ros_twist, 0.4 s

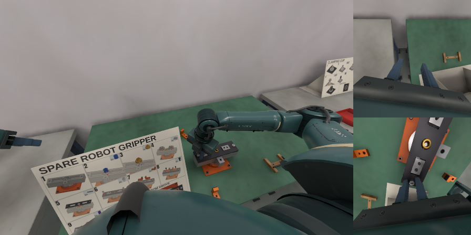R 338 -197 953, 0 0 -100, -85 -52 0, 19. L 467 376 1104, 47 -15 -87, -30 -95 1, 48. Base. Head -17 43. Camera 108 -24 1426, 70 -22 -68, -29 -96 0

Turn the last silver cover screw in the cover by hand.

right_twist: {linear: {x: -0.001, y: 0.002, z: 0.000}, angular: {x: 0.00, y: 0.01, z: 1.90}}
right_gripper: {position: 0.019}
left_twist: {linear: {x: 0.000, y: 0.000, z: 0.000}, angular: {x: 0.00, y: 0.00, z: 0.00}}
left_gripper: {position: 0.048}
cmd_vel: {linear: {x: 0.000, y: 0.000}, angular: {z: 0.000}}
head: {pan: 0.00, tilt: 0.00}
